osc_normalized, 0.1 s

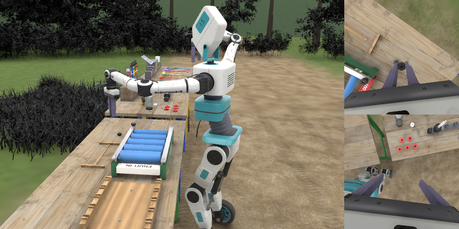R 309 -403 426, 0 0 -100, 0 -100 0, 128. L 604 312 142, 1 0 -100, 87 -50 0, 25. Base. Camera -497 1870 721, 39 -87 -29, -91 -41 1

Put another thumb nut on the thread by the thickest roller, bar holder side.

[0.000, 0.000, 0.000, 0.000, 0.000, 0.000, -1.00, -0.084, 0.115, 0.025, 0.003, -0.006, 0.136, 1.00, 0.000, 0.000, 0.000]
